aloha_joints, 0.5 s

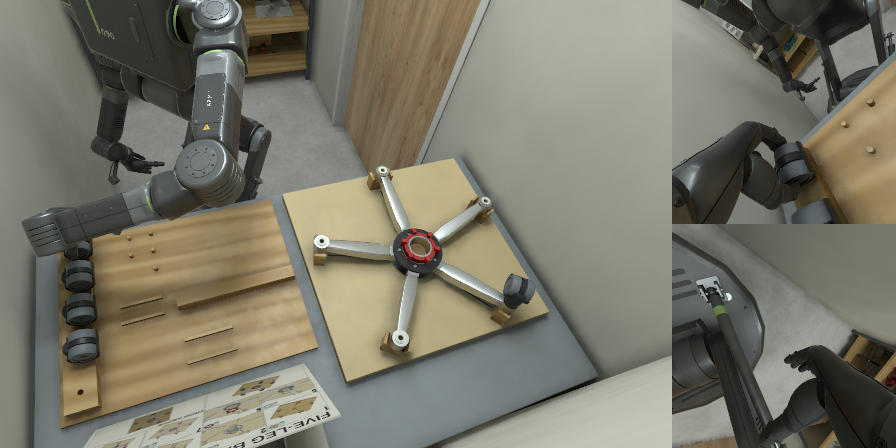R joints -21 4 -2 58 6 -66 60, -42 -211 488, -65 53 -54, 3 -69 -72, 96, tips 15 -12 123, 21 106 124, 4 106 125, -12 107 122, -28 104 102. L joints 78 33 -99 82 122 -62 -105, 437 77 895, 17 -17 -97, 70 71 0, 44, tips 15 -17 124, 24 -76 125, 7 -76 125, -10 -40 63, -21 -40 56. Torso joints 361. Base. Camera 647 733 1776, -52 -16 -84, -44 89 11
[1.360, 0.575, -1.726, 1.425, 2.137, -1.084, -1.828, 0.46, 0.015, -0.017, 0.124, 0.024, -0.076, 0.125, 0.007, -0.076, 0.125, -0.010, -0.040, 0.063, -0.021, -0.040, 0.056, -0.375, 0.076, -0.041, 1.011, 0.102, -1.153, 1.048, 1.00, 0.015, -0.012, 0.123, 0.021, 0.106, 0.124, 0.004, 0.106, 0.125, -0.012, 0.107, 0.122, -0.028, 0.104, 0.102, 0.361, 0.000, 0.000, 0.000]

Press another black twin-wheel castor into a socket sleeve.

[1.510, 0.767, -1.716, 1.611, 2.188, -1.141, -1.724, 0.30, 0.019, -0.053, 0.113, 0.022, -0.057, 0.121, 0.005, -0.057, 0.119, -0.010, -0.040, 0.058, -0.021, -0.041, 0.054, -0.378, 0.076, -0.041, 1.017, 0.101, -1.156, 1.049, 1.00, 0.015, -0.012, 0.123, 0.021, 0.106, 0.124, 0.004, 0.106, 0.125, -0.013, 0.107, 0.122, -0.028, 0.104, 0.102, 0.361, 0.000, 0.000, 0.000]
